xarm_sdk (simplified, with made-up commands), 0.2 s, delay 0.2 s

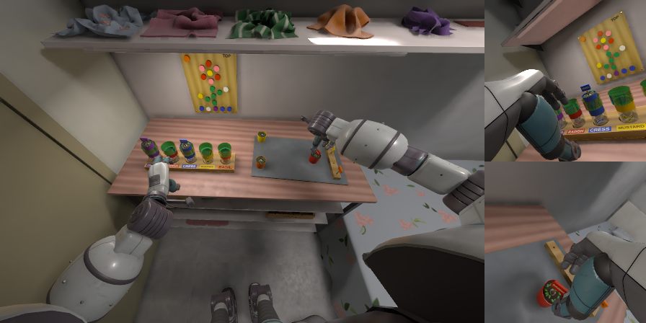R 622 -499 114, 0 -2 -100, 31 -95 2, 61, tips 21 17 153, 34 99 155, 9 99 154. L 514 217 192, 56 0 -83, -80 -26 -54, 80, tips 21 -8 153, 33 -107 154, 9 -108 155. Base. Head -8 53. Camera 121 -11 746, 60 -9 -80, -15 -99 0
right.set_servo_cartesian([622.2, -498.9, 114.2, 178.8, 0.4, 17.8])
right.set_gripper_position(439)
right.move_thumb(21.3, 16.8, 153.2)
right.move_index(33.5, 98.7, 154.6)
right.move_middle(9.2, 98.7, 154.4)
left.set_servo_cartesian([513.6, 217.3, 192.5, -146.7, -8.2, -77.5])
left.set_gripper_position(568)
left.move_thumb(21.2, -7.6, 153.4)
left.move_index(33.4, -107.2, 154.5)
left.move_middle(8.7, -107.8, 154.7)
base.move(0.0, 0.0, 0.0)
head.move(-8.5, 52.8)

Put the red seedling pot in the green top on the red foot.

right.set_servo_cartesian([622.8, -499.1, 104.4, 179.7, 0.3, 23.2])
right.set_gripper_position(457)
right.move_thumb(21.5, 14.9, 153.2)
right.move_index(33.5, 100.2, 154.6)
right.move_middle(9.2, 99.9, 154.3)
left.set_servo_cartesian([513.4, 217.3, 192.3, -146.7, -8.2, -77.5])
left.set_gripper_position(571)
left.move_thumb(21.1, -7.7, 153.4)
left.move_index(33.4, -107.4, 154.5)
left.move_middle(8.7, -108.0, 154.8)
base.move(0.1, 0.0, 0.0)
